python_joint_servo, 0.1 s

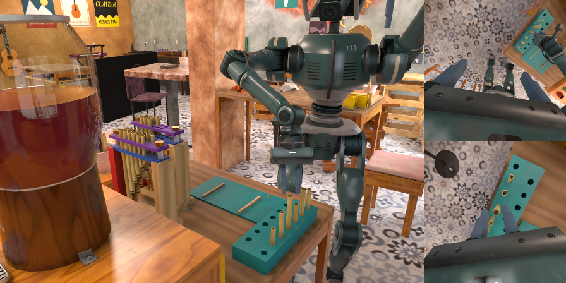R joints 94 21 -117 77 -95 52 47, 594 -101 175, 32 7 -95, 23 -97 0, 28. L joints 142 15 -124 54 -41 108 -149, 492 162 612, 0 0 -100, 0 -100 0, 110. Torso joints 425. Base. Camera 1423 -69 615, -90 -28 -34, -29 96 -2
right.servo_j([1.642, 0.368, -2.049, 1.343, -1.656, 0.907, 0.824])
right.gripper.move(0.028)
left.servo_j([2.483, 0.268, -2.166, 0.941, -0.717, 1.887, -2.601])
left.gripper.move(0.110)
torso.move(0.425)
base.move(0.000, 0.000, 0.000)

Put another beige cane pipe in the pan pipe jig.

right.servo_j([1.619, 0.360, -2.055, 1.328, -1.671, 0.890, 0.829])
right.gripper.move(0.029)
